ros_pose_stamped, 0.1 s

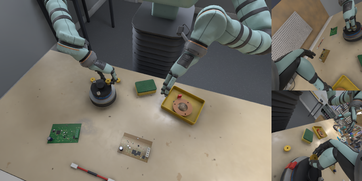R 513 -123 863, 0 0 -100, -10 99 0, 17, tips 13 24 104, 18 53 105, 3 55 105. L 514 132 953, 1 0 -100, -93 35 -1, 81, tips 13 16 100, 18 -95 101, 3 -95 102. Base. Camera 851 103 1353, -54 -17 -82, -32 95 2
right_pose: {position: {x: 0.5130, y: -0.1235, z: 0.8630}, orientation: {x: 0.052, y: -0.999, z: 0.001, w: 0.001}}
right_gripper: {position: 0.0173}
right_thumb: {thumb_x: 0.0128, thumb_y: 0.0242, thumb_z: 0.1042}
right_index: {index_x: 0.0182, index_y: 0.0535, index_z: 0.1053}
right_middle: {middle_x: 0.0035, middle_y: 0.0547, middle_z: 0.1050}
left_pose: {position: {x: 0.5143, y: 0.1316, z: 0.9530}, orientation: {x: -0.568, y: 0.823, z: -0.004, w: 0.003}}
left_gripper: {position: 0.0806}
left_thumb: {thumb_x: 0.0128, thumb_y: 0.0163, thumb_z: 0.0996}
left_index: {index_x: 0.0179, index_y: -0.0951, index_z: 0.1009}
left_middle: {middle_x: 0.0031, middle_y: -0.0953, middle_z: 0.1019}
base: {forward: 0.0000, left: 0.0000, turn_left: 0.000}

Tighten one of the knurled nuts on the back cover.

right_pose: {position: {x: 0.5140, y: -0.1234, z: 0.8627}, orientation: {x: -0.114, y: -0.993, z: 0.004, w: 0.001}}
right_gripper: {position: 0.0023}
right_thumb: {thumb_x: 0.0153, thumb_y: 0.0424, thumb_z: 0.0982}
right_index: {index_x: 0.0170, index_y: 0.0411, index_z: 0.1012}
right_middle: {middle_x: 0.0033, middle_y: 0.0487, middle_z: 0.1027}
left_pose: {position: {x: 0.5143, y: 0.1314, z: 0.9530}, orientation: {x: -0.568, y: 0.823, z: -0.004, w: 0.004}}
left_gripper: {position: 0.0805}
left_thumb: {thumb_x: 0.0127, thumb_y: 0.0163, thumb_z: 0.0996}
left_index: {index_x: 0.0178, index_y: -0.0957, index_z: 0.1003}
left_middle: {middle_x: 0.0031, middle_y: -0.0954, middle_z: 0.1019}
base: {forward: 0.0001, left: 0.0001, turn_left: 0.000}
